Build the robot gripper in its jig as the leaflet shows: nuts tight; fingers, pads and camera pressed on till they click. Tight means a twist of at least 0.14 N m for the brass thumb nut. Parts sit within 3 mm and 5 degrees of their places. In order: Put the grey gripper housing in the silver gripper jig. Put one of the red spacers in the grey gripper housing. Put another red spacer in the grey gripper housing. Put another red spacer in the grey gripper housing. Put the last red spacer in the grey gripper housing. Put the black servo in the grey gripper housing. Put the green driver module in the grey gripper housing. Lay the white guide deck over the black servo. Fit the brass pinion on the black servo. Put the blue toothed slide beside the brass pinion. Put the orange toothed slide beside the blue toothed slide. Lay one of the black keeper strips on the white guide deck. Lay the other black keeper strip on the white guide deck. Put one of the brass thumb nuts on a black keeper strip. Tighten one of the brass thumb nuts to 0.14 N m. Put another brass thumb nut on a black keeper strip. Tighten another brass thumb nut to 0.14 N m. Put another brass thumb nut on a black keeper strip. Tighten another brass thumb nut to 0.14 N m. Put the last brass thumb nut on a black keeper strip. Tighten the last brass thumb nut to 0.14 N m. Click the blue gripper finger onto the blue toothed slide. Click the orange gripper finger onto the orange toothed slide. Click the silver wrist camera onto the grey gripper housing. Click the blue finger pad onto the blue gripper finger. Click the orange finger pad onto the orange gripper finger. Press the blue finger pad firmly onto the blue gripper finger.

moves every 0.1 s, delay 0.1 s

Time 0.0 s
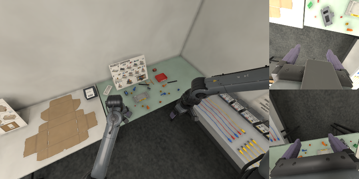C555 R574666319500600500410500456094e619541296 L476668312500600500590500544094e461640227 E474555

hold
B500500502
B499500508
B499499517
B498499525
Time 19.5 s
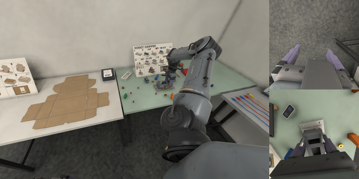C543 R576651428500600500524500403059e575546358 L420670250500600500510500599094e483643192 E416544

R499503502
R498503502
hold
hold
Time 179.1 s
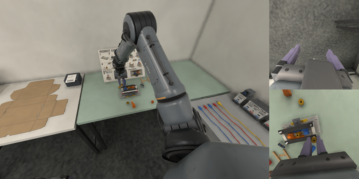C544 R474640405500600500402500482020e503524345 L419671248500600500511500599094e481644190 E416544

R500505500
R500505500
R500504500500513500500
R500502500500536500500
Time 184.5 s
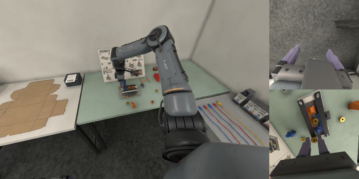C544 R474642406500600500520500402027e527539362 L419671248500600500511500599094e481644190 E416544

R499499500500446500500
R499500500500446500500
R500500500500445500500
R500500501500445500500e485488489
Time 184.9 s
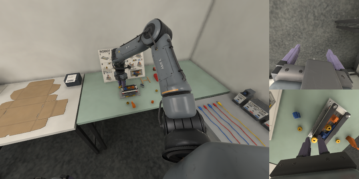C544 R473642406500600500587500450027e522533358 L419672248500600500511500599094e481644190 E416544

R500500500500446500500
R500500500500445500500
R500499500500445500500
R500499500500446500500e483493489
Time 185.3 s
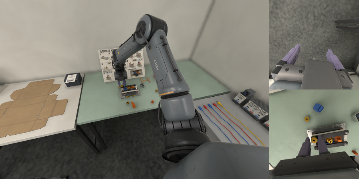C544 R474642406500600500594500533027e515528353 L419671248500600500511500599094e481644190 E416544

R500500500500446500500
R499500500500445501500
R500500500500445501500e495499497
R500500500500446500500e500500501
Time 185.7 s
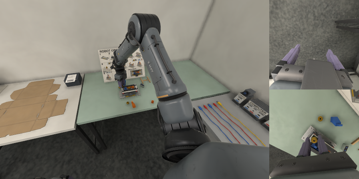C544 R473642406500600500537500593027e507525349 L419671248500600500511500599094e481644190 E416544

R500500499500446500500e502501502
R500500500500445500500e501500501
R501501500500445500500e499500500
R500500500500446500500e500500500
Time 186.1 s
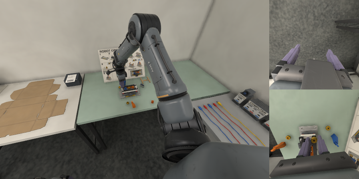C544 R473642406500600500455500589027e508525349 L419671248500600500511500599094e481644190 E416544

R500500499500445500500e501500500
R500500500500445500500e498500498
R500500500500446500500
R500500500500445500500
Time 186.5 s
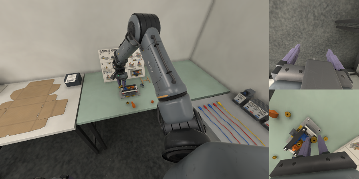C544 R473642406500600500403500526027e507525348 L419671248500600500511500599094e481644190 E416544

R500501500500445500500
R501501500500458500500
R500500500500481500500
R500500500
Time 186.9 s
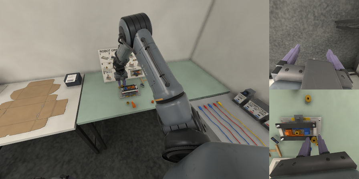C544 R474642406500600500409500458027e500526345 L419671248500600500511500599094e481644190 E416544

R500500500500500500500
hold
R500500500500500500473
hold
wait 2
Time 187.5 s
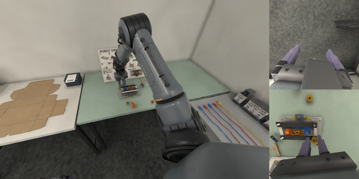C544 R474642406500600500410500457022e499526345 L419671248500600500511500599094e481644190 E416544

hold
hold
R500500500500513500500
R500500500500535500500
R500500500500550500500
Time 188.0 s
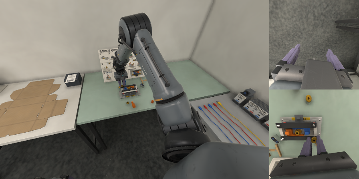C544 R474642406500600500407500464020e500525345 L419671248500600500511500599094e481644190 E416544

R500500500500554500500
R500500500500555500500
R500500500500555500500
R499500500500555500500
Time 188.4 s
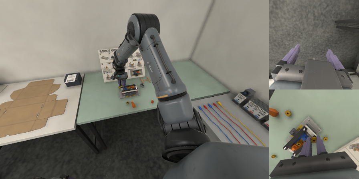C544 R474642405500600500410500543020e508526349 L419671248500600500511500599094e481644190 E416544

R499500500500554500500
R499500500500554501500
R500500501500555501500
R500500501500555500500
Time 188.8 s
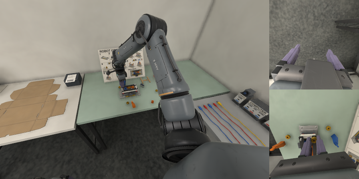C544 R473642405500600500473500596020e515528353 L419671248500600500511500599094e481644190 E416544

R500500500500554500500
R499500500500554500500
R500500501500555500500
R500501501500555500500
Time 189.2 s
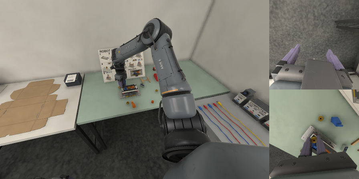C544 R474642406500600500554500584020e522533358 L419671248500600500511500599094e481644190 E416544

R500501500500555500500
R500501500500555500500
R500501500500554500500
R500501500500554500500e509514507
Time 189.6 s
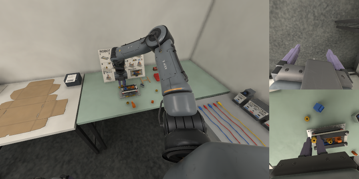C544 R474642406500600499599500514020e527540362 L419671248500600500511500599094e481644190 E416544

R500501500500555500500
R500501500500555500500
R500501500500554500500
R500501500500555500500e506513504
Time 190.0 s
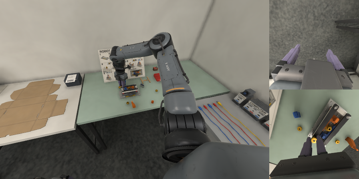C544 R474643406500600500576500435020e531547365 L419672248500600500511500599094e482644190 E416544

R500501500500555500500e503506502
R500501500500555500500e501500500
R500501500500555500500e501501500
R500501500500555500500e501501500
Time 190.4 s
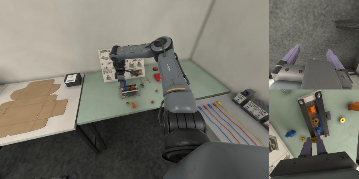C544 R474643406500600500501500400020e533550366 L419672248500600500511500599094e482644190 E416544

R499501500500554500500e500500500
R499501500500554500500e500500500
R499501500500555500500e500500500
R499501500500555500500
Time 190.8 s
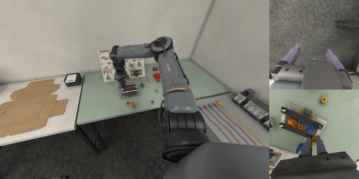C544 R474643405500600500426500433020e533551366 L419671248500600500511500599094e481644190 E416544

R499501500500555500500
R500501500500542500500
R500501500500519500500
R499501500500505500500
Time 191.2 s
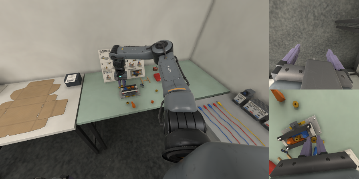C544 R474643405500600500400500503020e534555368 L419672248500600500511500599094e481644190 E416544

hold
hold
R500501500500499500510
R500501500500499500507
hold
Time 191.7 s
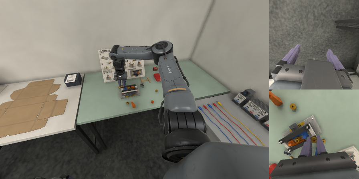C544 R474643405500600500400500508020e534555368 L419672248500600500511500599094e481644190 E416544

hold
hold
hold
R500499500500487500500e499493498
R500498500500465500500
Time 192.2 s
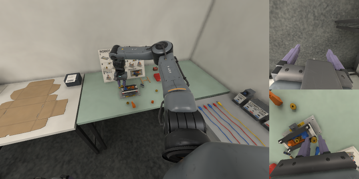C544 R474643405500600500400500508030e534555368 L419672248500600500511500599094e481644190 E416544

R500498500500450500500
R500499500500446500500
R500499500500445500500e495482494
R500500500500445500500
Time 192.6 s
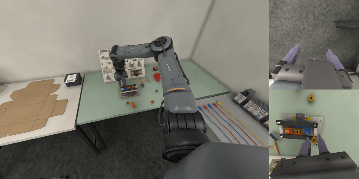C544 R474642405500600500417500444027e532549366 L419671248500600500511500599094e481644190 E416544

R500500500500446500500
R500500500500445500500
R501500501500445500500e491483492
R500500501500446501500
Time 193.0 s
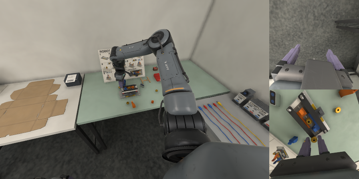C544 R474642405500600500488500401027e529542363 L419671248500600500511500599094e481644190 E416544

R500499500500446500500
R500500500500445500500
R499500500500445500500e486484489
R499500500500445500500
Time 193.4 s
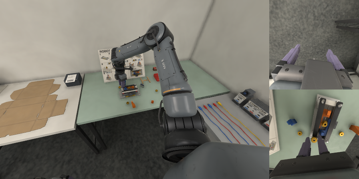C544 R474642406500600500567500426027e524535360 L419671248500600500511500599094e481644190 E416544

R500499500500446500500
R500500500500446501500
R500500501500445501500
R500500500500445500500
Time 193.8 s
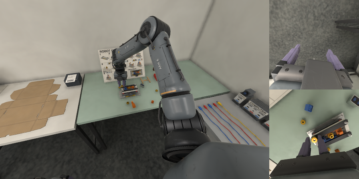C544 R473642406500600500600500501027e518530355 L419671248500600500511500599094e481644190 E416544

R500500500500445500500e481491488
R500500500500446500500
R500499500500446500500
R499500500500445501500e491498494
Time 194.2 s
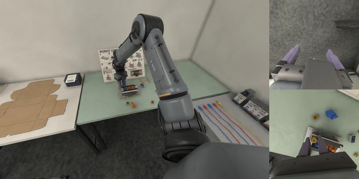C544 R474643406500600500565500576027e510526350 L419672248500600500511500599094e481644190 E416544

R500500500500445501500e498499498
R501500500500446500500e500500500
R500500500500446500500e501500500
R500500499500445500500e501500501
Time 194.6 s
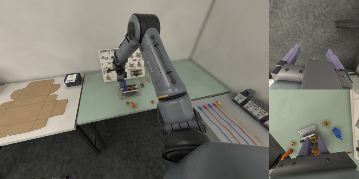C544 R473642406500600500486500599027e507526349 L419672248500600500511500599094e481644190 E416544

R500500499500445500500e501500500
R500500500500446500500e500500500
R500500500500445500500
R500500500500445500500e487499493
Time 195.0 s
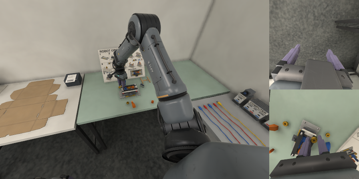C544 R473642405500600500416500555027e507525349 L419671248500600500511500599094e481644190 E416544

R500501500500445500500
R500501500500445500500
R500501500500458500500
R500500500500481500500
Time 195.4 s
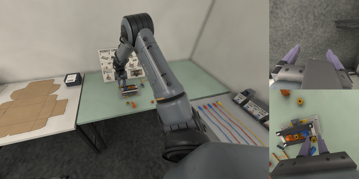C544 R474642405500600500404500473027e500525345 L419671248500600500511500599094e481644190 E416544

hold
hold
hold
R500501500500500500473
hold
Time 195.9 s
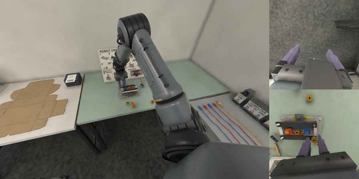C544 R473642405500600500410500457027e499526344 L419671248500600500511500599094e481644190 E416544

R500500500
hold
hold
hold
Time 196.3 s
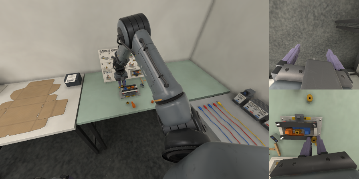C544 R474643406500600500410500457020e499526344 L419671248500600500511500599094e481644190 E416544

R500500500500513500500
R500500500500535500500
R500500500500550500500
R500500500500554500500
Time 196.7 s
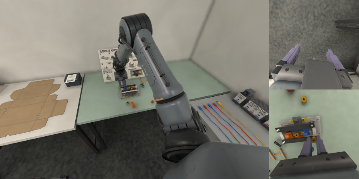C544 R474643406500600500402500481020e501526345 L419671248500600500511500599094e481644190 E416544

R500500500500546500500
R500500500500532500500
R499500500500522501500
R499500500500518501500
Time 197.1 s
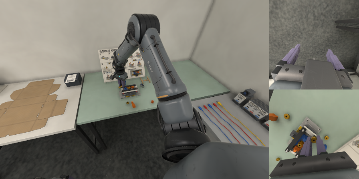C544 R474643406500600500412500547020e507526349 L419671248500600500511500599094e481644190 E416544

R499500500500517500500
R499500500500518500500
R500500500500527500500
R500500500500541501500
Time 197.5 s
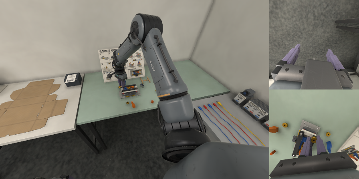C544 R473643406500600500429500570020e510526350 L419671248500600500511500599094e481644190 E416544

R499500500500543501500
R499500500500531500500
R499500500500521500500
R500500500500518500500
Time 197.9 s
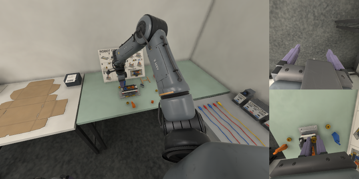C544 R473643405500600500477500597020e515528353 L419671248500600500511500599094e481644190 E416544

R500500500500518500500
R500500501500518500500
R499500500500518500500
R499500500500518501500
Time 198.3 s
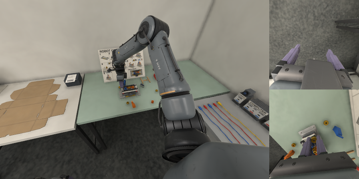C544 R474643406500600500506500600020e517530355 L419671248500600500511500599094e481644190 E416544

R500500500500518501500
R500500500500518500500
R500500501500518500500
R500500501500517500500
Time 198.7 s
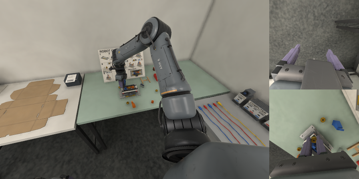C544 R474643406500600500534500594020e520531357 L419671248500600500511500599094e481644190 E416544

R500500501500526500500
R500500501500542500500e508508506
R500500501500551500500
R500500501500554500500
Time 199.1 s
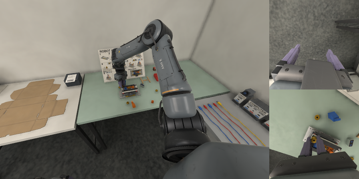C544 R474643406500600500571500570020e523534359 L419671248500600500511500599094e481644190 E416544

R500500501500555500500
R500500501500555500500
R500500501501555500500
R500500501501555500500
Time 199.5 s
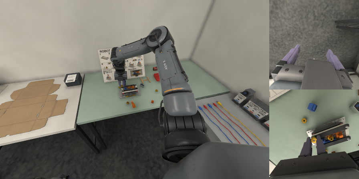C544 R474643406500600499600500493020e528541363 L419671248500600500511500599094e481644190 E416544

R500500501500554500500
R500500500500554500500
R500500500500555501500
R500500500500555501500e504508503
